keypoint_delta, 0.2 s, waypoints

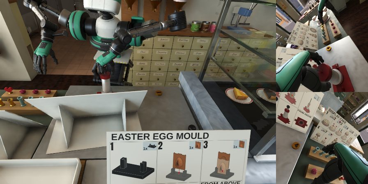R -473 432 767, 0 100 0, -17 0 -99, 96, tips 15 -12 123, 21 106 124, 4 106 125, -13 107 122, -28 104 102. L -154 421 700, 1 100 2, 95 -2 32, 62, tips 15 -9 124, 24 -85 125, 6 -85 125, -10 -41 66, -21 -39 60. Base. Camera 607, 3 60 80, 100 -5 0

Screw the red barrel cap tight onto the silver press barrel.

R499500500 L500500501481501521517500474t500500500i500500500m500500500r500500500l500500499 B500500500
